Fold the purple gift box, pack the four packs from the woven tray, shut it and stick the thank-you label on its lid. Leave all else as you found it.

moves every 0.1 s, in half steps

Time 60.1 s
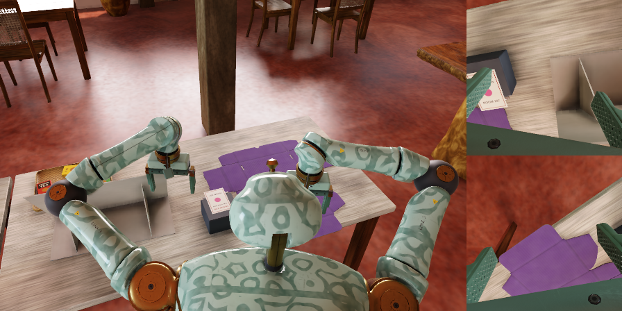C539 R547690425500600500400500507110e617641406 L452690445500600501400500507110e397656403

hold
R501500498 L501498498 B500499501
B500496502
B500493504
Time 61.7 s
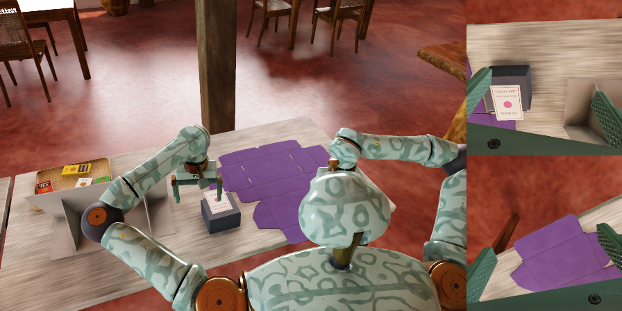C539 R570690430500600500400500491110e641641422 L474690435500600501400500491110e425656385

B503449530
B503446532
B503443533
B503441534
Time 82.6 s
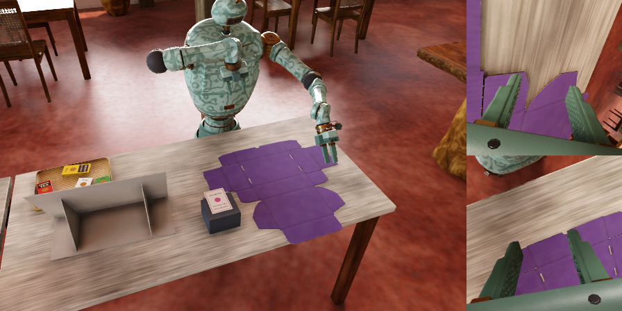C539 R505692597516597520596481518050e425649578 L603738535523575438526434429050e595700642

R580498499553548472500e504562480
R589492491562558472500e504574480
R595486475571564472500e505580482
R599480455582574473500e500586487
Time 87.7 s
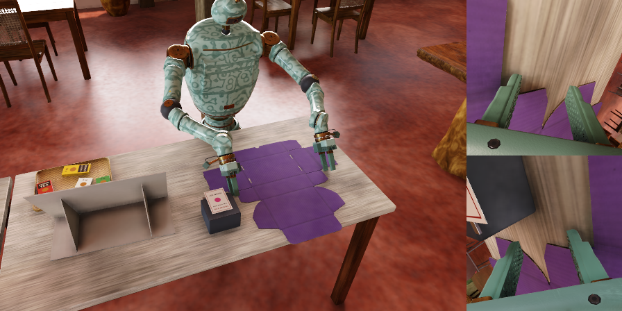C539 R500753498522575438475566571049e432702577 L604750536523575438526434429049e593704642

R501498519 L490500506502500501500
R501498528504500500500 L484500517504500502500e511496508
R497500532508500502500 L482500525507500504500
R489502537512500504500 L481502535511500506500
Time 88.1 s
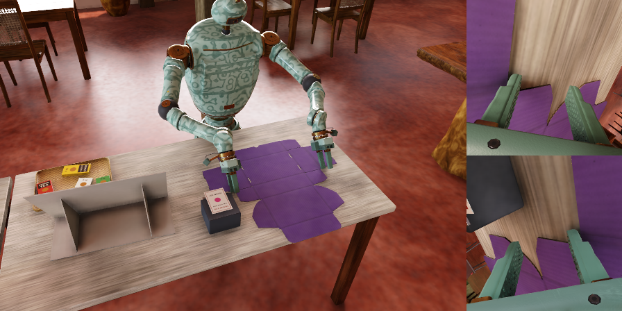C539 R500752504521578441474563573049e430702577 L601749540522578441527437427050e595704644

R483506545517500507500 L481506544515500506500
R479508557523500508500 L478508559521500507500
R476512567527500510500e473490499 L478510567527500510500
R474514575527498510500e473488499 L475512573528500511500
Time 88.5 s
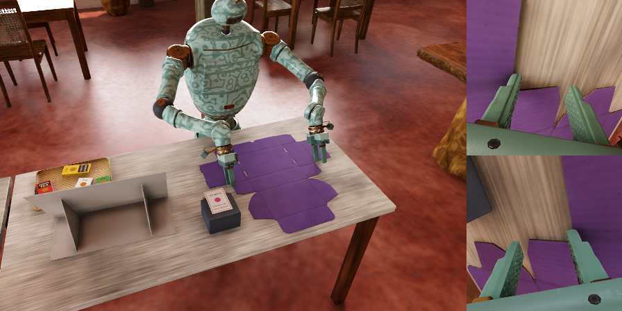C539 R496753516517587454471549582048e424701577 L596750552517587454530451418049e599704648

R472514574528498511500 L472514574528502511500
R471516575528500511500 L472514574528502511500
R471516575528500511500 L474514575528500511500
R471518575528500511500 L474514575527500510500
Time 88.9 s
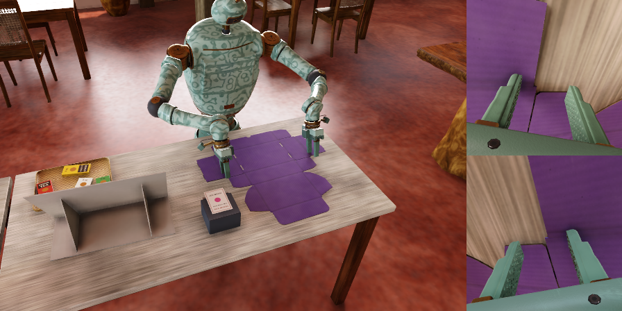C539 R490755532511595471468531590048e419699578 L591752568510595471532469411049e603703653

R472518574528500511500 L474514575527500510500
R476518567524500510500 L476514567525500509500
R479516557520500509500 L480514555521500507500
R485514542517500507500 L485512542517500507500
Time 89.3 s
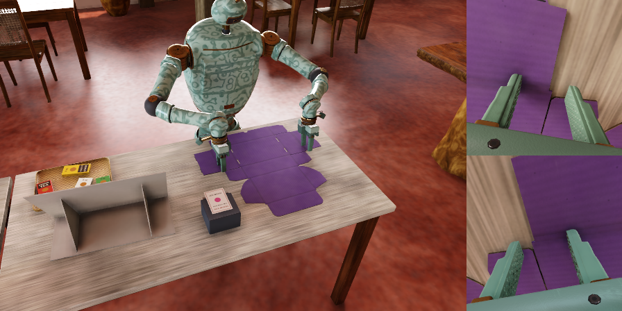C539 R486756544505599486467514593049e416697578 L586754580505599486533485407049e606701656

R489510528512500504500 L489506528512500504500
R493490514506500501500 L497488514
R499470506503500499540 L496466507502500501511
R522460518504500493540 L467458523497500501500
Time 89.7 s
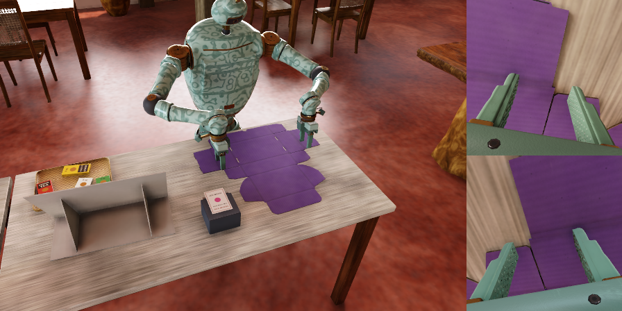C539 R485752547505599491467510594077e415696578 L584749584504599490534489407061e607699657

R546470540508500489533 L434468549494500499500
R564484554512498486500 L413484565491500495500
R571494558512498482500 L404494569490500497500
R573500559512498482500 L402500570492500498500
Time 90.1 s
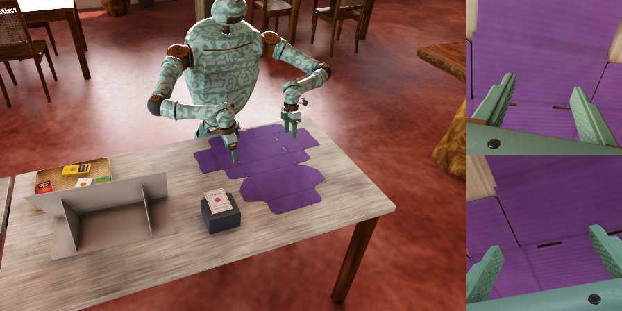C539 R499750558516599499467506594094e419696577 L566746597506598482533481408061e610698661

R572502561514498482500 L401500572492500498500
R572500561514500482500 L401500572492500498500
R574500562513500480500 L399500571492500498500
R572500561513498480500 L400500569493500496500
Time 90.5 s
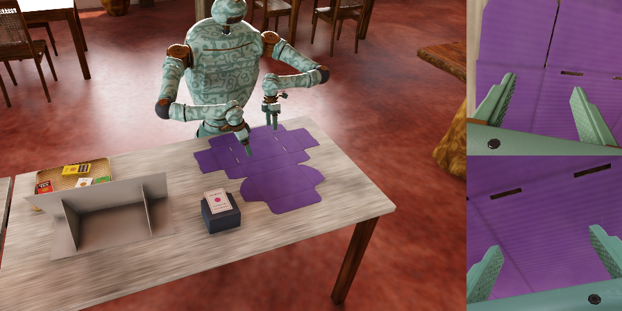C539 R515750571529595509467502594094e427700577 L545747612509597475533474409061e607698656

R568500556512498482500 L405500568493500496500
R540500535 L443500544
R513498514502500496500 L480500517498500499500
L497500501
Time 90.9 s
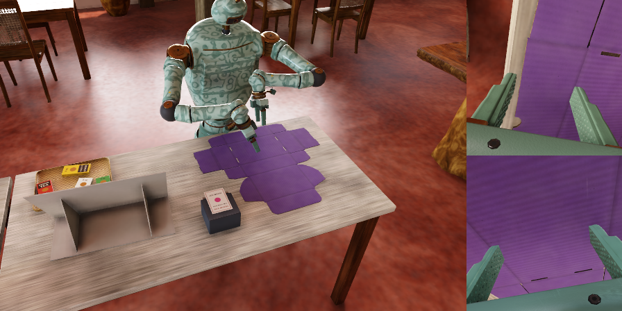C539 R523750577535593513466500594094e431703578 L535747619511595472533470410061e600697646

R500500500
R500498500
R500488500e497486501 L499488502e502466496
R499470502498500499500e497464505 L499470502e502422496
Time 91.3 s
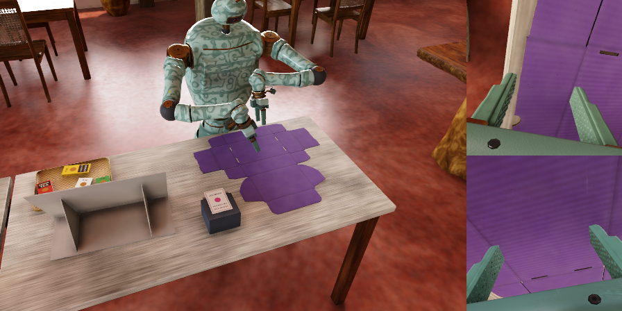C539 R523748577535593513466500594094e431702578 L535745619510595472533470410061e600694646

R499452502e497448510 L499454502e497396501
R499444502e499442511 L498448504e495394504
R499448502e501446512 L499448502e494402506
R500454500e501450512 L500452500e494412508
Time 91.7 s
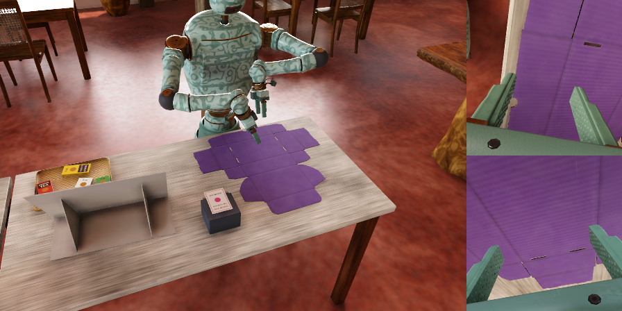C539 R523737577536593512466501594094e431690580 L534734619511595472532470410061e599672646

R500468500e501462514 L500466500e493430510
R500486500502500501500e501476514 L500484500e494450508
Le496474503
hold
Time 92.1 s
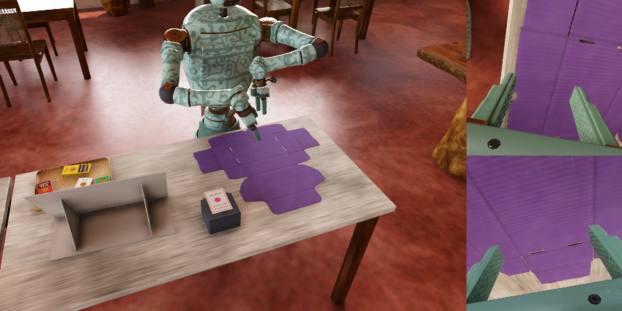C539 R523734577535593513466500594094e432685583 L534731620510596472533470410061e597661647

hold
hold
R475504466493500505460 L538504466502500501490
R450512433487500511460 L578514430504500502500
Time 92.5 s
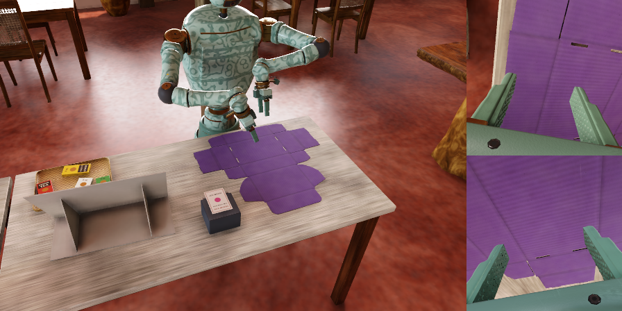C539 R521735575534594511466501594083e431684582 L537731617510596473532471410061e600662649

R443516420484502514467 L596518417505498503500
R443516420484502514500 L597516416504498502500
R441516419484502514500 L596514417504500502500
R440516421484500514500 L596516417504500502500
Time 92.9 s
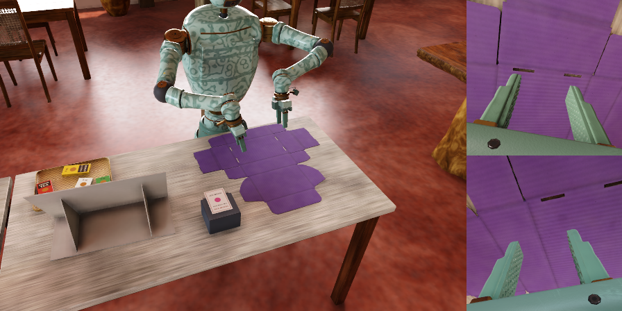C539 R506739555522597498466509594050e427683582 L561736596508597478534477409051e606665657

R441516419483500516500 L598518414502498501500
R443518420484502514500 L594520416502498501500
R442520422484502514500 L594520416502500501500
R446528426484502514500 L591526422502500501500
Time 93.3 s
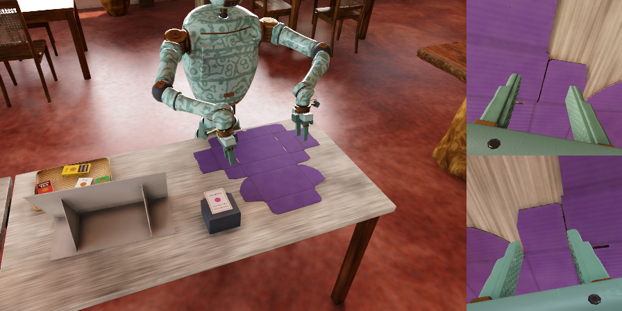C539 R493743537512598487465516592050e425682582 L581740578507598481535480408051e604670655

R460548443487502511500 L576550434502498501500
R476564465492500507500 L558568451
R487558482 L532562474
R497538496 L509540491498500499500
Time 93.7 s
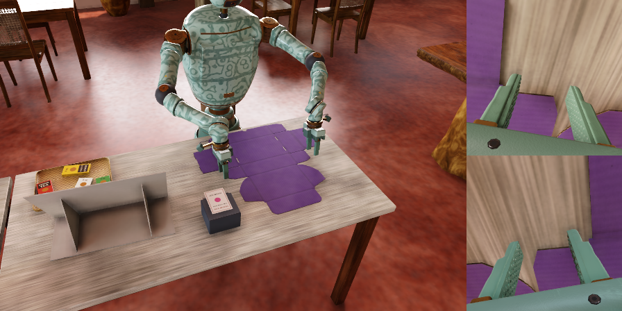C539 R488755530507598483465519592050e427687583 L591752569506598483535482408051e596678648

R501516503 L498518499
L499506502
R500500500
hold
R499500502 L499502502
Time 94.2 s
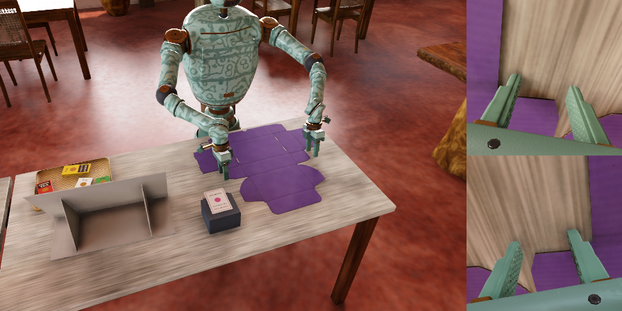C539 R489756531507598483465519592050e428688584 L591754569507598482535481408050e595680648

R501502507 L494502506
R501502514 L487502511
R498502529502500501500 L482504522502500501500
R493504539505502503500 L480504530505500503500
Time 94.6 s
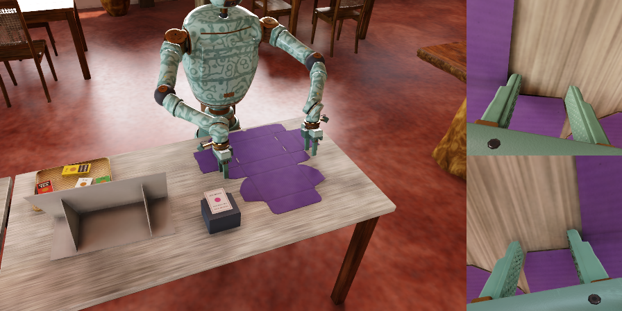C539 R488756534506598483465519592049e426688584 L589754572507598483535482408050e596679649

R486506547508502502500 L479506539507502504500e516492513
R481506549508502502500 L480506542507502504500
R479506548508502502500 L482506543509502505500
R482506543508502502500 L485506537
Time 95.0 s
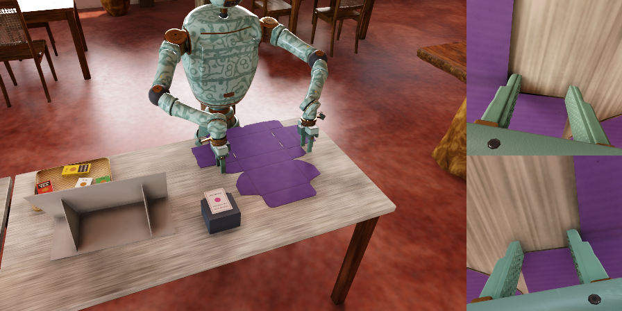C539 R485757543505599487466514593049e420688585 L586754580504599488534487407050e600678653

R488506532 L488504527506500501500
R492506523505500503500 L491504520506500501500
R494506515 L495504513
hold
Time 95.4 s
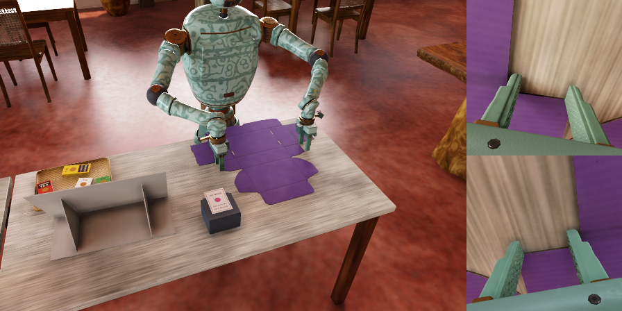C539 R484757546504599489466511593049e418688585 L584755583504599490534490407050e601677654

hold
hold
R496484503 L501482503
R498462504 L500460504500500500510
R514450512503500495500e496472491 L474448523496500500500
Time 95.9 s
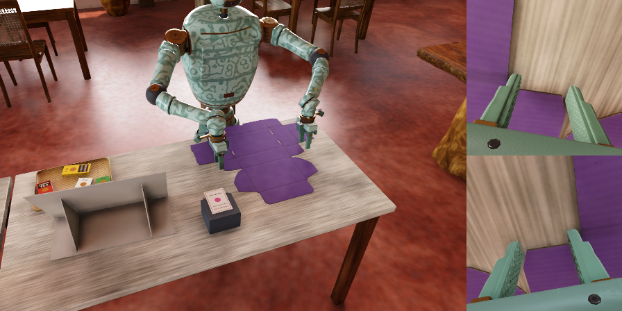C539 R483753547504599490466511593050e417686584 L584751583504599490534490407051e602675655

R532458526506500492540 L445456548494500499500
R547472539508500489540 L424470566495500497500
R559486547510498485540 L413486574495500497500
R561494551513498484512 L408494580493500496500
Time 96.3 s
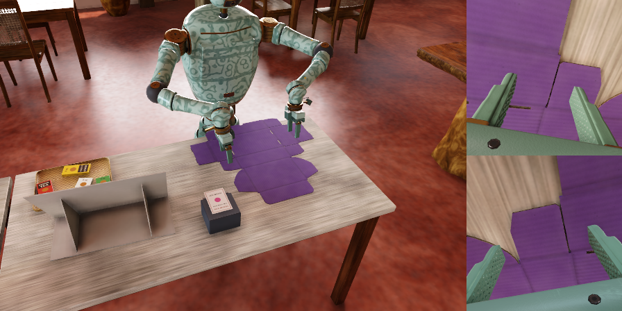C539 R493747554512599496466508594092e419684583 L569744596506599485534484407060e607671660

R561496551512498486500 L409496578492500498500
R563496552510498485500 L408496580494500499500
R564496550511498483500 L408496580495498497500
R561498551511498483500 L406496579493498496500
